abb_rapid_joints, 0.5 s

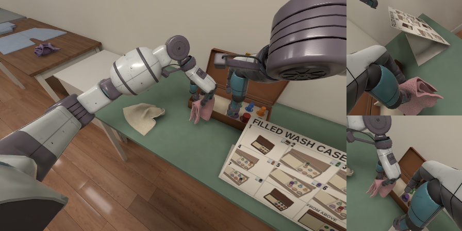R joints 135 40 -101 137 64 -77 90, 542 -8 357, 5 1 -100, 98 21 5, 44, tips 21 14 153, 22 102 154, 9 55 93. L joints 71 39 -43 104 88 -80 -50, 669 87 198, 13 -8 -99, 12 99 -6, 1, tips 20 -38 153, 25 -64 155, 9 -56 78. Torso joints 489. Base. Head 22 49. Camera 182 29 651, 61 25 -76, 38 -93 0
T_ROB_R: MoveAbsJ [134.6,40.2,-101.3,136.9,64.3,-77.0,89.8], vmax, fine, tool0;
T_ROB_R: g_MoveTo 43.6;
T_ROB_R: Set_thumb [21.2,14.2,153.4];
T_ROB_R: Set_index [21.5,101.7,154.2];
T_ROB_R: Set_middle [8.6,54.7,93.2];
T_ROB_L: MoveAbsJ [70.6,39.1,-43.4,104.0,88.0,-79.7,-49.9], vmax, fine, tool0;
T_ROB_L: g_MoveTo 1.0;
T_ROB_L: Set_thumb [19.7,-38.3,153.1];
T_ROB_L: Set_index [25.1,-63.5,154.8];
T_ROB_L: Set_middle [9.0,-55.9,78.3];
Set_torso [489.5];
Set_base [0.0,0.0,0.0];
Set_head [22.1,49.2];

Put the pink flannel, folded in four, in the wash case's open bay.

T_ROB_R: MoveAbsJ [134.5,40.2,-101.4,136.9,64.2,-76.9,89.8], vmax, fine, tool0;
T_ROB_R: g_MoveTo 43.5;
T_ROB_R: Set_thumb [21.2,13.6,152.6];
T_ROB_R: Set_index [21.3,102.2,154.3];
T_ROB_R: Set_middle [8.6,54.7,93.3];
T_ROB_L: MoveAbsJ [81.2,26.6,-46.9,80.8,87.8,-82.7,-59.5], vmax, fine, tool0;
T_ROB_L: g_MoveTo 0.0;
T_ROB_L: Set_thumb [23.8,-61.1,146.0];
T_ROB_L: Set_index [30.3,-38.4,143.5];
T_ROB_L: Set_middle [9.0,-55.9,78.1];
